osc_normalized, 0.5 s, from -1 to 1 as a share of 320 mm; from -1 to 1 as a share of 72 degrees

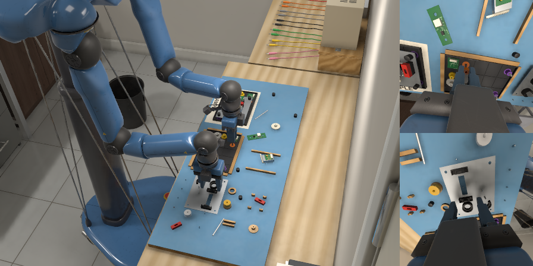R 436 -198 64, 0 7 -100, -100 0 0, 48. L 446 42 65, 0 0 -100, 0 -100 0, 13. Base. Camera 821 -1246 1400, -26 67 -70, 95 30 -7

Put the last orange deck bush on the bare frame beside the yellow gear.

[0.003, -0.002, -0.017, 0.000, 0.000, 0.000, -0.03, -0.003, 0.004, -0.014, 0.000, 0.000, 0.007, 0.82, 0.000, 0.000, 0.000]
